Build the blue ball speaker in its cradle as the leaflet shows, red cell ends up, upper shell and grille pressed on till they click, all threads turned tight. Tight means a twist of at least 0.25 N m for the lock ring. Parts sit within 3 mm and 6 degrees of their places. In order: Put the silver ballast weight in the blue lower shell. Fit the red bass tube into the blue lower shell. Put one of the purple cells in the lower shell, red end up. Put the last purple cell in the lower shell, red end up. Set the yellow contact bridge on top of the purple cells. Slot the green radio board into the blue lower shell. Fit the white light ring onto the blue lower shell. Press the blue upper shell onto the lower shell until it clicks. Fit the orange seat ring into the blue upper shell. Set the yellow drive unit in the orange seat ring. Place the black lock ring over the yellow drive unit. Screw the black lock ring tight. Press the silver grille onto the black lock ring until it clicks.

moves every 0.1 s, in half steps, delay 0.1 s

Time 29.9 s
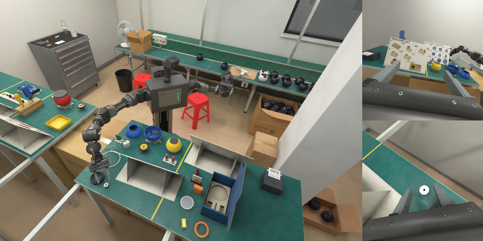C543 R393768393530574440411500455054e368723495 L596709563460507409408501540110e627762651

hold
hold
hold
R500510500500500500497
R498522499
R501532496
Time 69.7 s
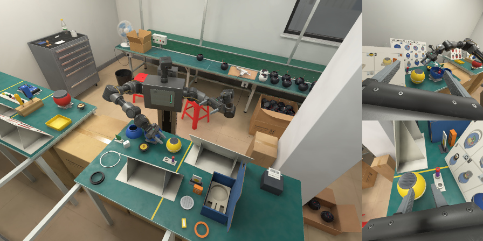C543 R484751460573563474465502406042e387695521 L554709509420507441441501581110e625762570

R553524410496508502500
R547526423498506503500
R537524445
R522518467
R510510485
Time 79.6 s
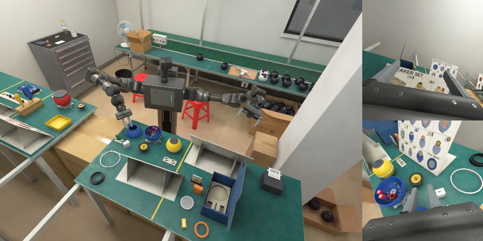C543 R414741484540564435415501448025e337682566 L610684452447514416416479550110e621714550

R433490474499542502500e503494502 L527496477524468485500e479440488
R430490475499540502500 L531494479524468485500e477436492
R427488476501538503500 L528494480524470485500e470432487
R427488476502536501500 L528494480526470486500e462424484
R441490480500528500500 L526496479526470486500e455424482
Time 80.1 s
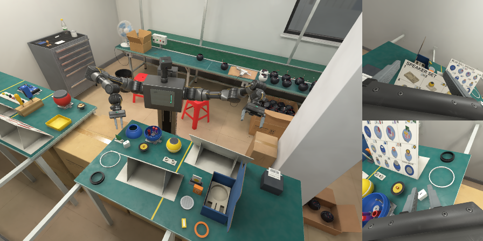C543 R396738478515564425402500481025e339679568 L618684447474539412404483520110e615698547

R455492484500518500500 L523494479526470483500e445418478
R474498492500510500500 L522494478526472483500e431416473
L521496480526472483500e415412462
L518500481522476486500e404420453
L513498484518482488500e405438456
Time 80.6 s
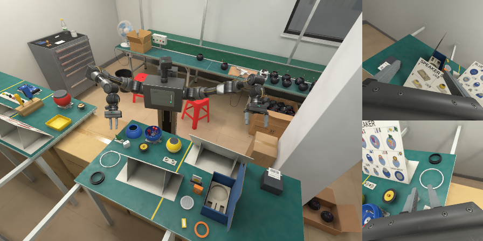C543 R391737476510564424401501487025e339679568 L623683443497557418400492498110e597679540

L509498487514486490500e417456459
L508494491511488491500e437474468
L507496493507490493500e460488478
R502498501 L508500496506492494500e477494487
Le490496493
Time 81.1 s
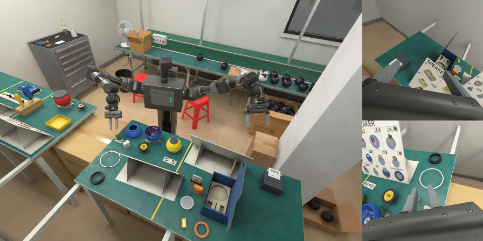C543 R391737476510564424401500487025e339679568 L624682441509564423401499488110e584672533

hold
R500500500
hold
L498500499
L483504503502502501500e523500520
L466504511502504501500e552506544
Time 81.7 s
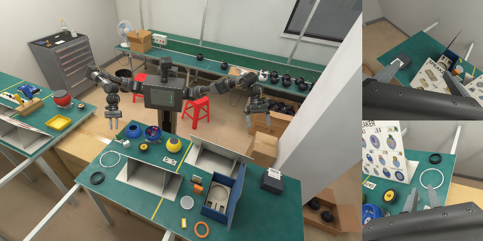C543 R391737476510564424401500487025e339679568 L624683441509564424401500488110e584672533

L450500522500506500500e576516563
L427496533498508499500e579526565
L404498539498512499500e569520565
L391502540497514501500e550512558
L386506542499516502500e535508545
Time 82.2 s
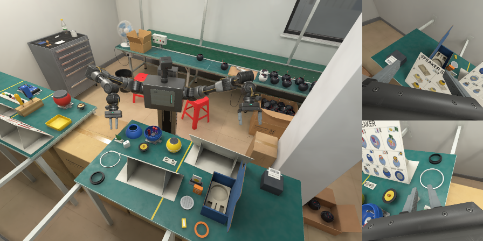C543 R391737476510564424401500487025e339679568 L605683448504563423400501495110e601676549

L386508542499518502500e523506530
L388506541500520500500e513496528
L388508541502520501500e507494522
L386508542502520501500e503494514
L385508543502520501500e500496507
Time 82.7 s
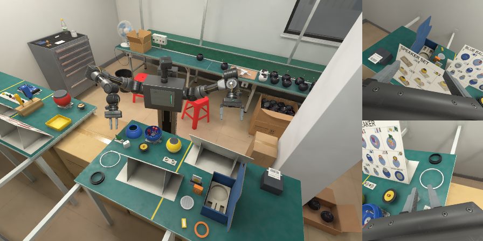C543 R391737476510564424401500487025e339679568 L578684458493562422400501509110e605676555

L386508542502520501500e496494502
L386508542502520501500e491490499
L386508542502520501500e488488497
L386508542502520501500e483484496
L386506542502520501500e480480494
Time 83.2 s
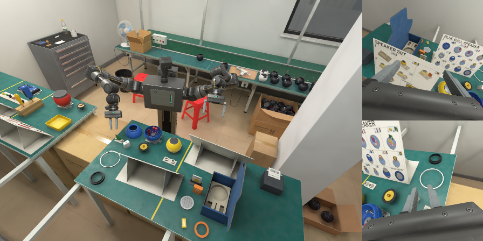C543 R391737476510564424401500487025e339679568 L554685467482562423403501523110e603673555

L385508543502518501500e474476492
L388506541502516501500e469474489
L395506538502514501500e466474489
L410504534502512501500e468476491
L436506524500508500500e476482493
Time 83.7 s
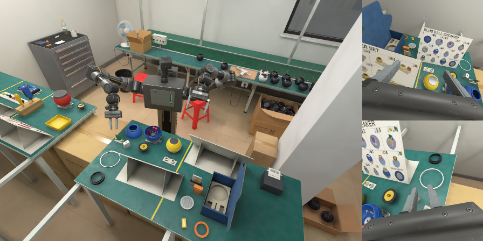C543 R391737476510564424401500487025e339679568 L525686477472562427407500536110e595667553

L461502515
L484502506
L496500502502502501500
L500500500
hold
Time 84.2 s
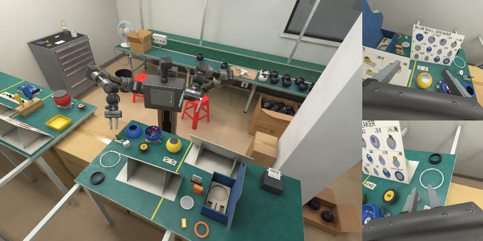C543 R391737476510564424401500487025e339679568 L520687479470562427408500538110e593665553

hold
R500496500 L500496500
R500488500e500488500 L500488500e500486500
R500474500e500474500 L500476500e500474500
R500462500e498462499 L500462500e500460500
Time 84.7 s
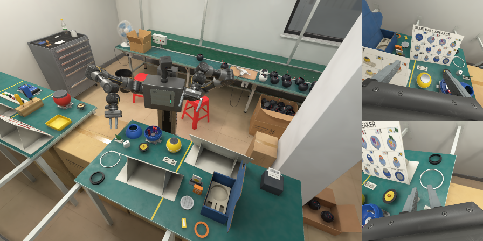C543 R391735476510564424401500487025e339676568 L520684479470562427408500538110e593663553

R501452503e500456500 L502452501e499454502
R500442500e501450503 L502442501e496450502
R500446500e501450503 L499446502e497452501
R500450500e502452501 L499450502e497452501
R500454500e500454500 L500454500e500454500
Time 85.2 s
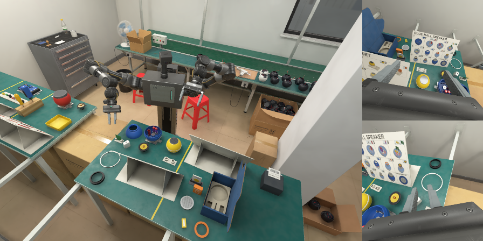C543 R391721476510564424401500487025e339665568 L520671479470562427408500538110e593652553

R500454500e500454500 L501454498e500454500
R500456500e500454500 L500456500e500456500
R500458500e500456500 L500458500e500456500
R500454500e500456500 L500454500e500456500
R500456500e498456499 L500456500e500456500
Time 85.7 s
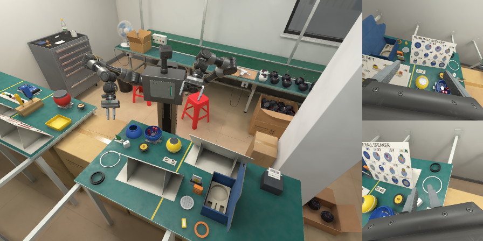C543 R391710476510564424401500487025e339654569 L520660479470562427408500538110e593641553

R500456500e500456500 L500456500e500456500
R500456500e500456500 L500456500e500456500
R502454501e500456500 L502456501e500456500
R502456501e500456500 L501458503e501456498
R499456502e500456500 L499456502e500456500
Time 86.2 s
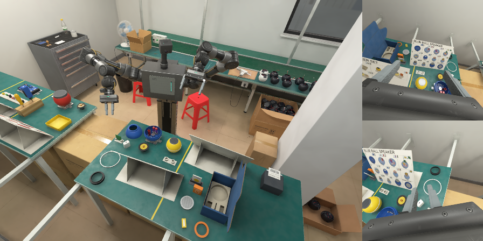C543 R391700476510564424401500487025e339643568 L520650479470562427408500538110e593630553

R499458502e500456500 L500456500e500456500
R500456500e500456500 L500454500e500454500
R500460500e499456497 L500460500e503456499
R500466500e498460496 L500468500e504460498
R500480500e498474496 L500480500e504474498
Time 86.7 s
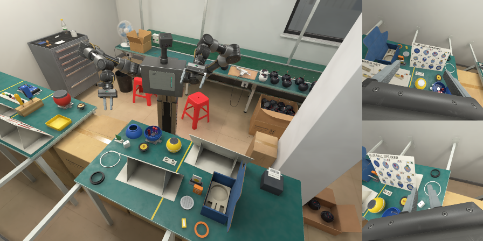C543 R391690476510564424401500487025e339633568 L520640479470562427408500538110e593619553

Re498488499 L500492500
hold
hold
hold
hold
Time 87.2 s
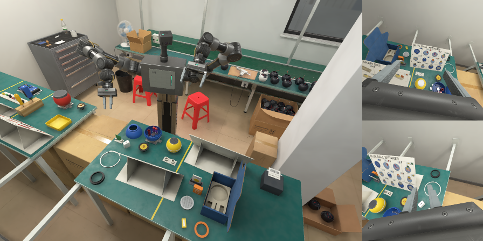C543 R391690476510564424401500487025e339631568 L520639479470562427408500538110e593618553

hold
B500500505
B500500513
B500500523
L504500501 B500500531
R506498499 B500500538
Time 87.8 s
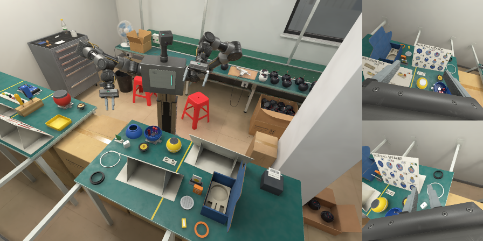C543 R399690471515564425402501481025e341631560 L527639482474562426406500533110e597618560

B500500545
B500500553
L502498501 B500500559
B500500565
L503500502 B500500569
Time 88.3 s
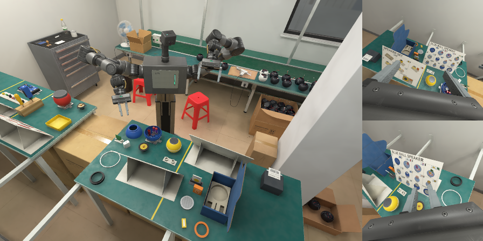C543 R429690459529564429407501463025e355631535 L553639495489562422401500514110e605618585

B500500575
R503498502500498500500 B500500578
B500500582
R502500501 B500500583
B500500585
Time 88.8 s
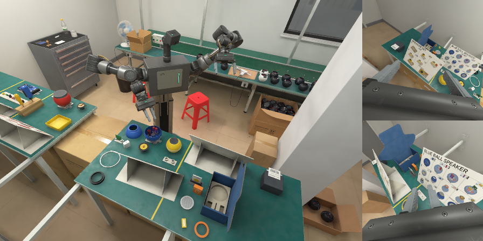C543 R475690453548564441422500437025e382631504 L584639523511562422401500485110e608618623

L499498502 B500500587
B500500585
B500500584
B500500584
B500500582
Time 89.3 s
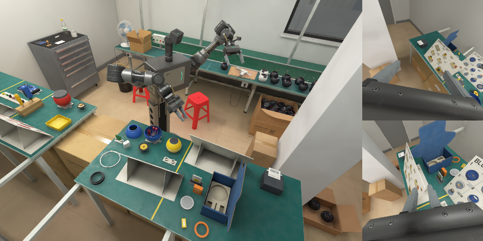C543 R525690461564564459445500416025e421631481 L607639561535562429410500455110e599618664

B500500579
B500500575
B500500569
B500500563
B500500558
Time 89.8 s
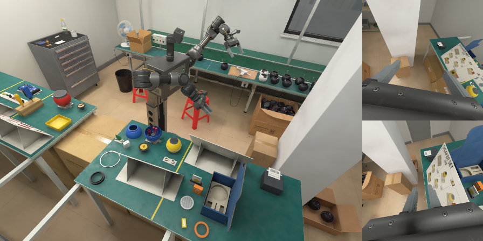C543 R564690480573564477470500405025e458631472 L616639598552562441425500433110e581618696

R497498498 B500500552
L499500497 B500500545
B500500538
R498500499 B500500530
B500500522
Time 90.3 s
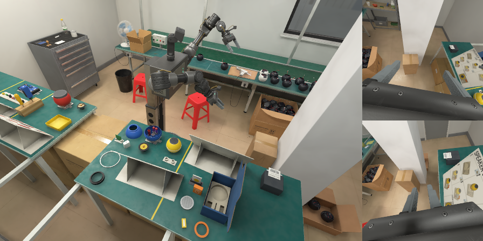C543 R584689496576564489485500401025e480631471 L617639621561562450437500422110e567618711

B500500513
R498500496500502500500 L498498496 B500500506
B504500501
B512500500
R501502498 L504502498 B521500499
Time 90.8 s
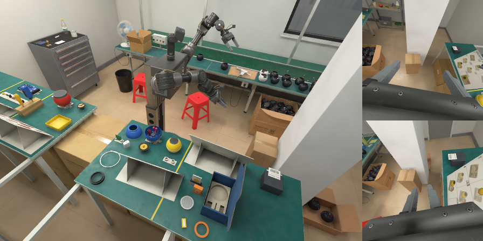C543 R587689498576564490487500401025e486631471 L617638623562561452439500421110e567618713

B529500499
B538500499
B546500499
B552500499
B557500500
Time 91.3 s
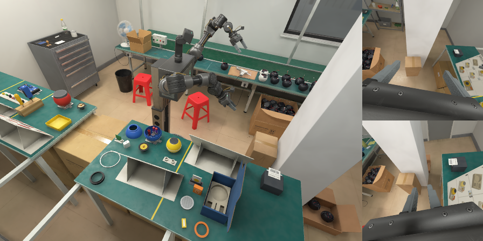C543 R610689488576564490486500401025e505631463 L641639613562562452439500421110e586618704

B563500500
B567500499
B570500499
B572500499
B574500500
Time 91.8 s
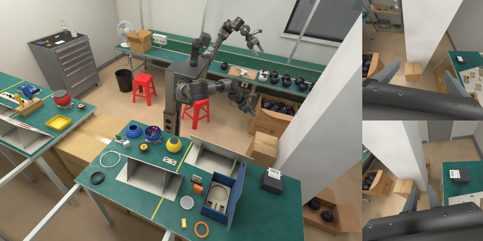C543 R639690476576564490486500401025e537631449 L670639601562562452439500421110e619618691

B573500500
B571500500
B570500499
B566500499
B560500499
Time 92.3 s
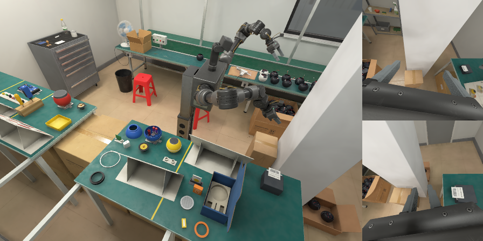C543 R674690461576565490486500401025e571631435 L705639586562562451438500421110e653618676

B554500500
B548500500
B542500500
B534500499
B525500500
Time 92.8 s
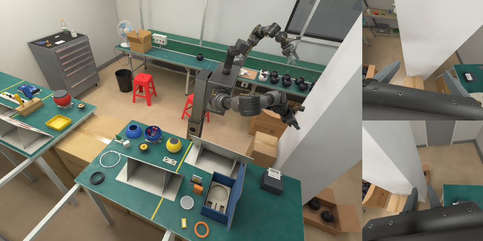C543 R696690451576565490486500401025e593631425 L728639576562562451438500421110e676618666

B517500500
hold
B502500494
B500500482
B500500467
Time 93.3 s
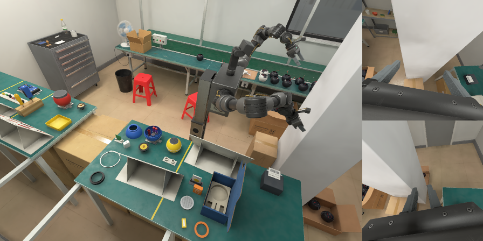C543 R695689447575564487483500402025e594631423 L731639571560561449436500423110e682618663

R499502494 L502500494 B499500453
R501504491500500500500 L502502489 B500500442
R497502493 L498500492 B500500432
B500500427
R494498501 B500500424
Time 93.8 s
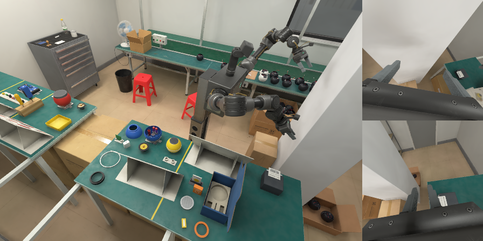C543 R665690424570564470460500408025e562631425 L728639536547562437420500440110e700618640

B500500427
B500500430
B500500439
B500500449
R502498501 B500500463
